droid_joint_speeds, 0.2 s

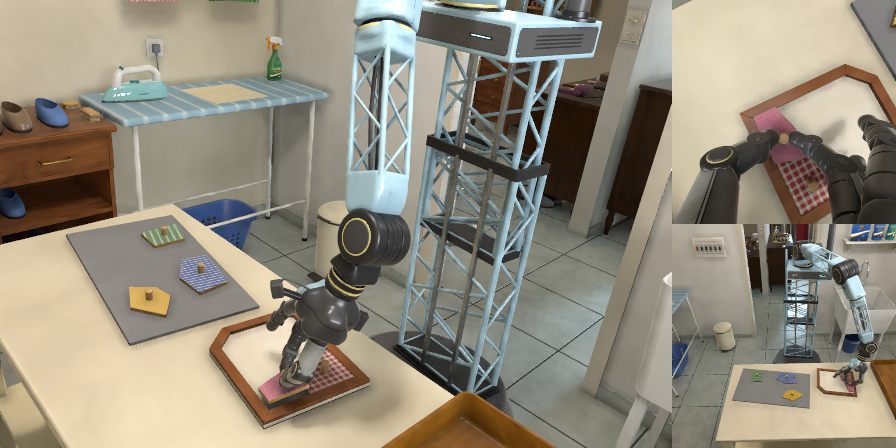R joints -27 84 13 72 106 -37 34, 751 354 61, 33 -25 -91, -52 -85 5, 10, tips 0 -18 176, 30 102 172, 0 16 178, -30 104 172. Torso joints 893. Camera 1191 1011 702, -56 -71 -43, -81 59 7

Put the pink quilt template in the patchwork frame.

[0.17, 0.00, 0.14, 0.02, 0.08, 0.09, -0.25, 1.00, 0.000, 0.000, 0.000, 0.000, 0.000, 0.000, 0.000, 0.000, 0.000, 0.000, 0.000, 0.000, 0.000]
